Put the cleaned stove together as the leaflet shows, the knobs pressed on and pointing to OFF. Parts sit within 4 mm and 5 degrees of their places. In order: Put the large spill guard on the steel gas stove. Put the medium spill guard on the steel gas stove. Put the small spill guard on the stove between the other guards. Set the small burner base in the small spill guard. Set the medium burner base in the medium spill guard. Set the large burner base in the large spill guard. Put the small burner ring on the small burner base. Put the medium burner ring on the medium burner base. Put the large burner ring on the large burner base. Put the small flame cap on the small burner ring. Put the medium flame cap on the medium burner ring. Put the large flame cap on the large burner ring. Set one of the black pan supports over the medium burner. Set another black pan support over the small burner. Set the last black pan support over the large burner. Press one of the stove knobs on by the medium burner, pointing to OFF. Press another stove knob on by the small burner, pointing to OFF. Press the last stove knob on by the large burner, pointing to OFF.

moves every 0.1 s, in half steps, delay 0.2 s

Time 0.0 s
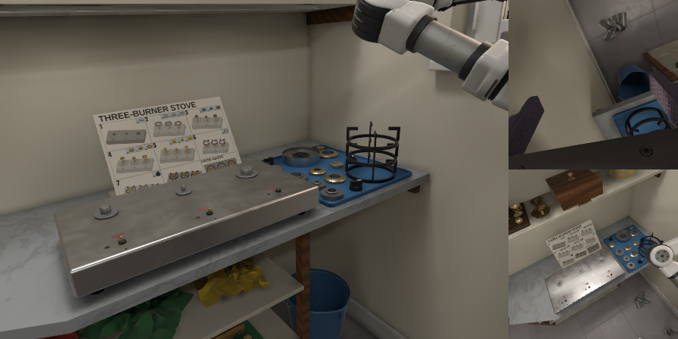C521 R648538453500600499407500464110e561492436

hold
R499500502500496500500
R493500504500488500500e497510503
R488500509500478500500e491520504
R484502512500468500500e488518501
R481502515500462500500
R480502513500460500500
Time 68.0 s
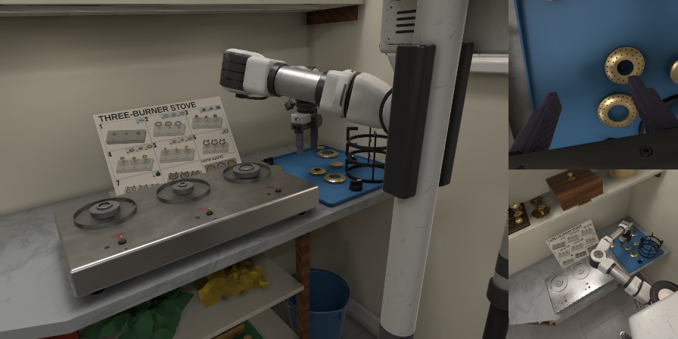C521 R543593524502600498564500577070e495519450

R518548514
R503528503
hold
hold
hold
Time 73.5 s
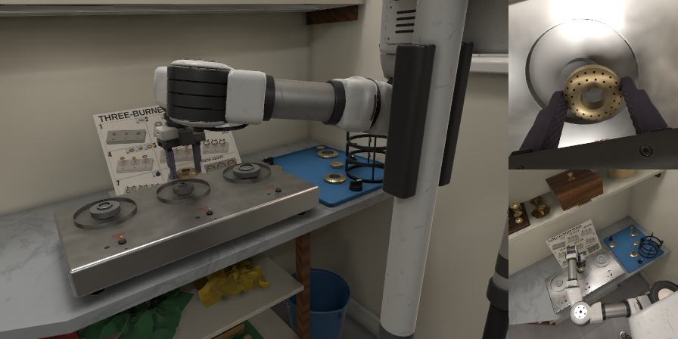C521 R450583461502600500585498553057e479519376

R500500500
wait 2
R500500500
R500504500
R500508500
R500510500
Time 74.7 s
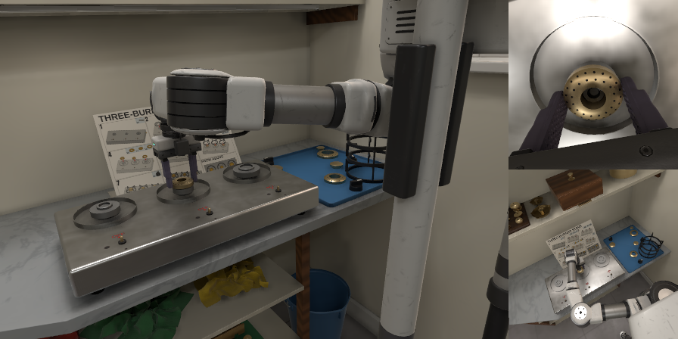C521 R449588460501600500585499553057e479521376

hold
hold
hold
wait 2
R502476501
R507454504500498500500
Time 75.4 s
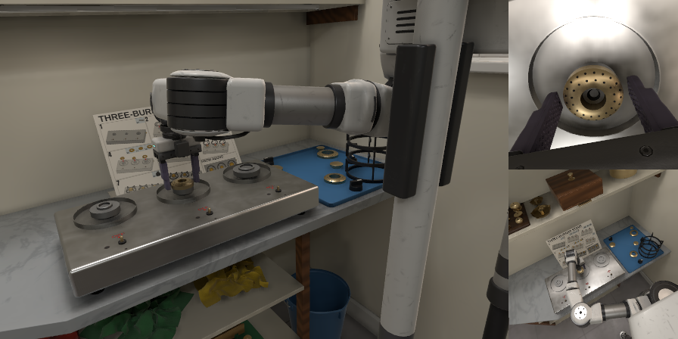C521 R449588460501600500585499553069e479521376

R532440515498490499500
R564446528495482497514
R592464542495474497500
R603486548495470497500
R608502549497468497500
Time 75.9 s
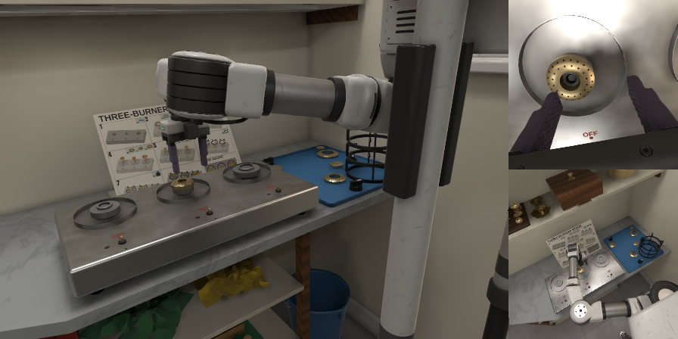C521 R460577465503600498579499562069e479514379

R608508549497470495500
R608510549497468495500
R606510551497468495500
R608510551497468495500
R608512549497470495500
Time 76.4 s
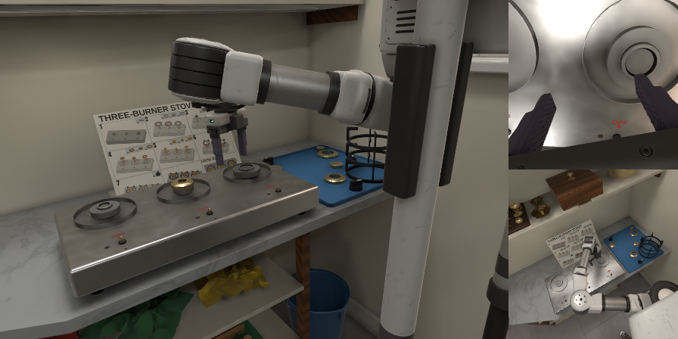C521 R487578477507600496559499581083e479510390

R608510549497468495500
R608510551497468495500
R609510553499468494500
R608510551499470494500e509506574
R606510551499468494500
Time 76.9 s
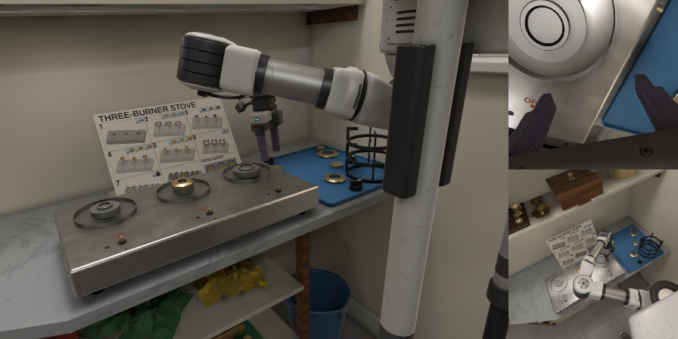C521 R514581489513599495535501594083e479509408

R608510551501468494500
R606512551501468494500
R606516551501470494500
R604526552501470494500
R600538549501470494500
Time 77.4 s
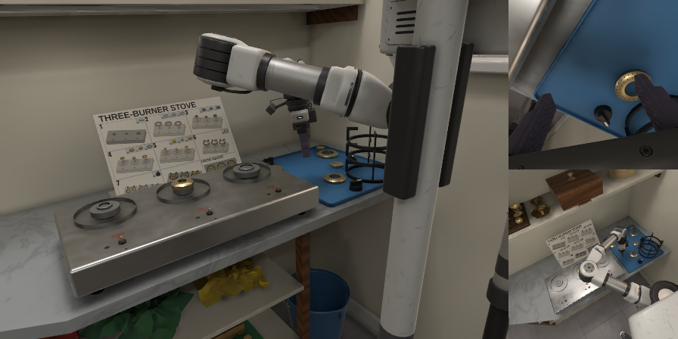C521 R541584502518598498508501600083e484510427

R586556542501474496500
R567570534501480496500
R541568519501488498500
R516554509
R502530501
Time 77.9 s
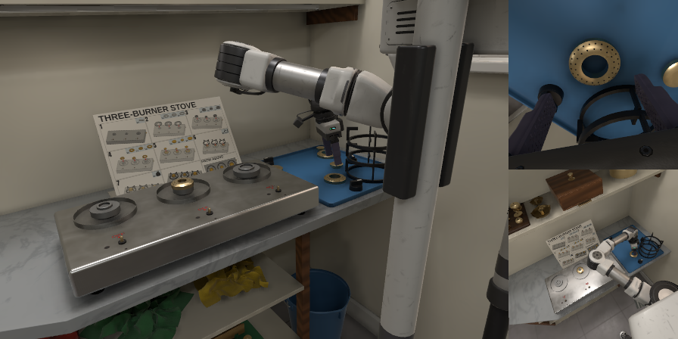C521 R560597511522598501489502599083e491515444

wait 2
R500500500
hold
R500506500
R500518500
R500530500
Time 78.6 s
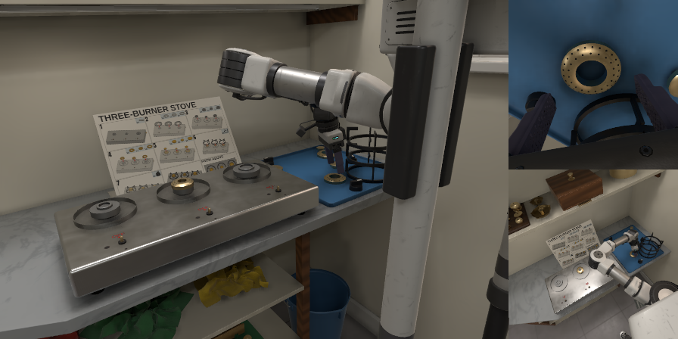C521 R561601511522598502488501599083e491517445

R500536500e499530506
R500536500e499524504
R500532500e499518502
R500522500
hold
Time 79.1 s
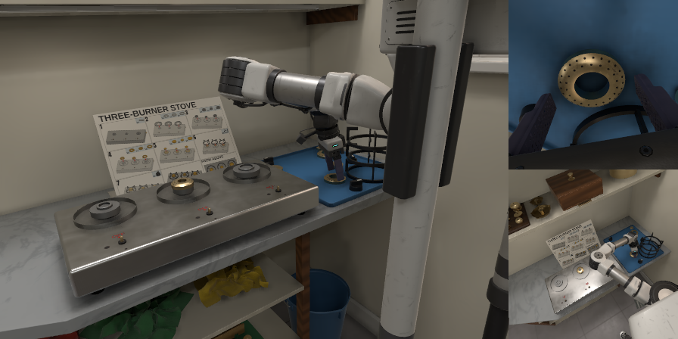C521 R561609511522598501488501599083e492522446

hold
hold
R500500500500500500460
R500500500500500500460
R500500500500500500460
R500500500500500500460
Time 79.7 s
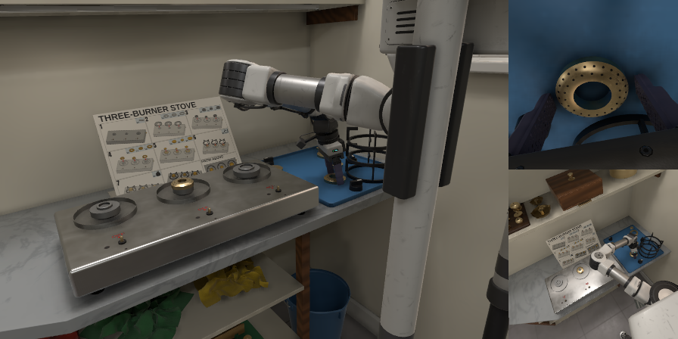C521 R561611511522598502488501599081e492523447

R500500500500500500460
R500500500500500500490
R500494500500500500490
R500482498500500500490
R500474500
R500472500
R500478500
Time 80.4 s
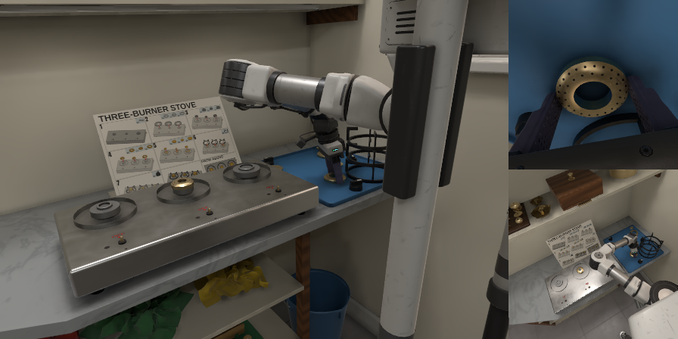C521 R561609511522598502488501599070e491521446

hold
hold
hold
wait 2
R498476499
R491450496500502500500
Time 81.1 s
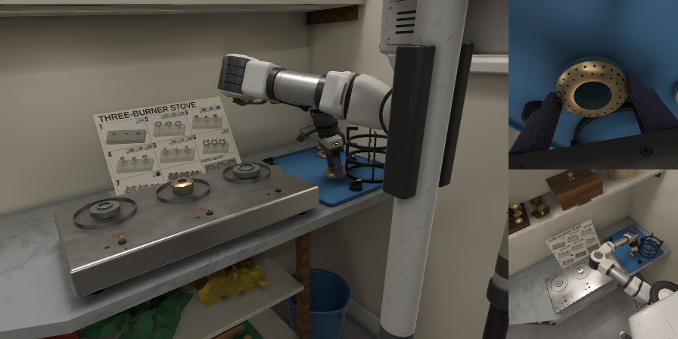C521 R561606511522598502488501599070e491520446

R472424486500504500500
R453416476500508500500
R432422462500512498500
R416436456500516498500
R404454450498518500500e465492412
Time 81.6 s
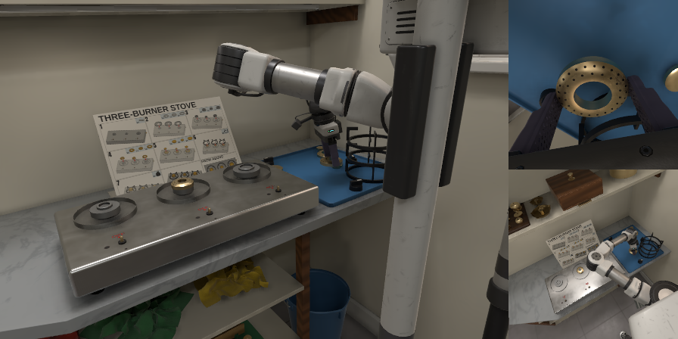C521 R554591508522598501492500600070e487511435

R401464447498518500500
R399476445498518500500
R395482444500520500500
R395488444500520500500
R395492444500520500500
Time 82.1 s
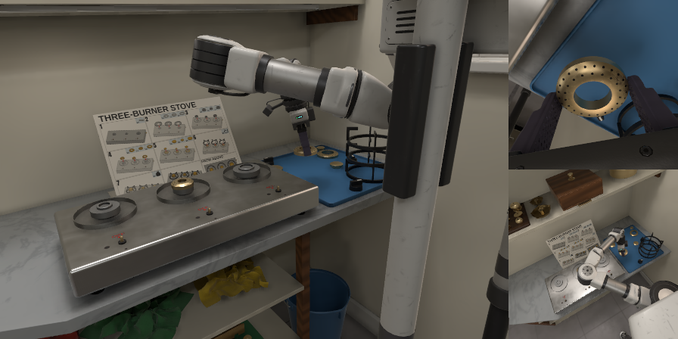C521 R530581495522598498507500600070e480510413

R395494444498518500500
R395494444498518500500
R395494444500518500500e496516439
R395494444500520500500
R395496444500520500500
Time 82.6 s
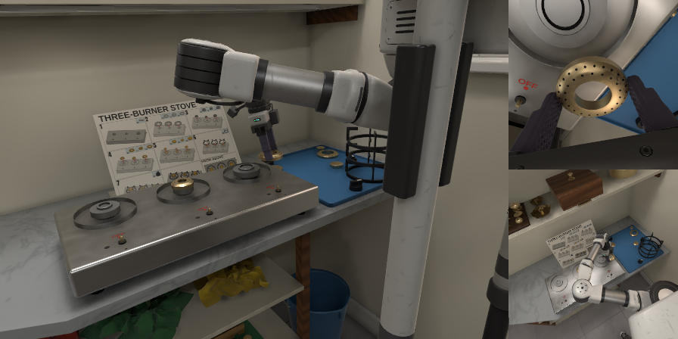C521 R504579482522597494524500597070e478512395

R395494444498520500500
R395494446500518500500
R395494446500518500500
R395494444500518500500
R395494444499520502500
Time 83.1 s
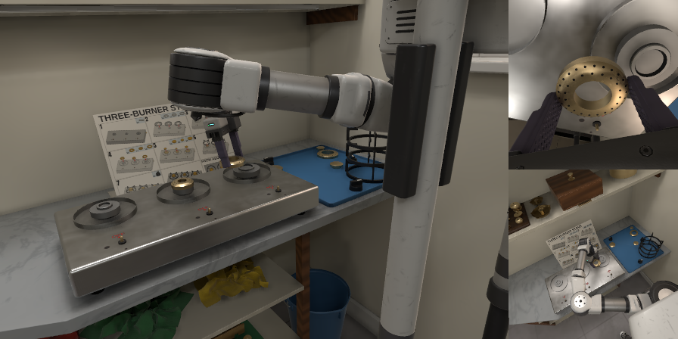C521 R477578468521597492540499592070e478515383

R395494444500520502500
R395494446500520500500
R395494444500518500500
R395494446500518500500
R395494446500520502500
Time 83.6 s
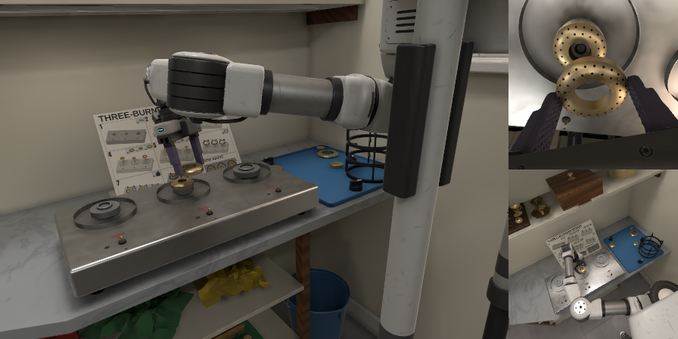C521 R451577455520597489555499584070e479516380

R395494446500520502500
R393496447499520502500
R395500446498518500500
R400514451500518500500
R412530457500516502500
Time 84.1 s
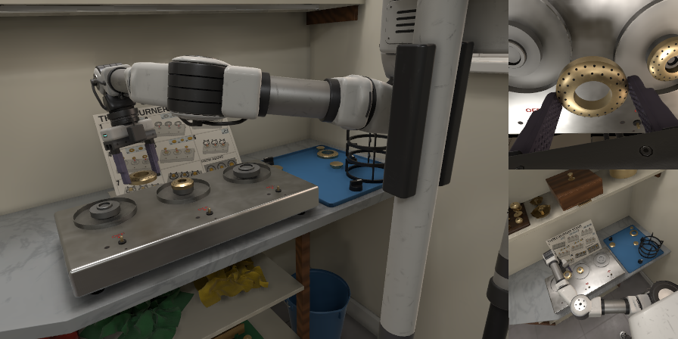C521 R424576441518597486568498574070e477518387

R442542472500512502500
R470544486
R491530498
hold
hold
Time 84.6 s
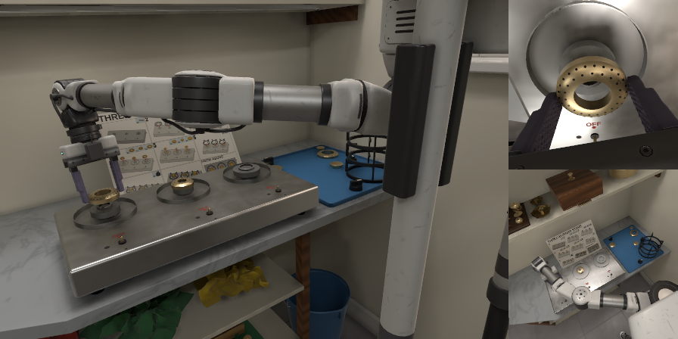C521 R409584433516598485574498567070e476524395

R500498502
hold
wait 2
R498502500
R498506500
R498510500
